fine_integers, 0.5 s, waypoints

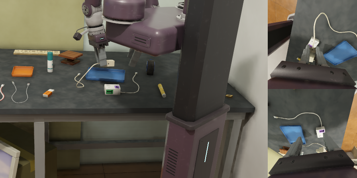R 275 -114 145, 27 11 -96, -74 66 -13, 72. L 329 11 141, -18 -13 -97, 93 -36 -13, 21. Base. Camera -712 1005 630, 60 -70 -38, -73 -68 9
27517,-11356,14509,-11903,25836,-121,7153,32866,1053,14088,25606,17782,-3550,2082,0,0,0

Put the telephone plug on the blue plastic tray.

27411,-12710,16260,-11836,25685,-712,7153,40039,-8033,11742,20536,21954,-2424,0,6,1,-1
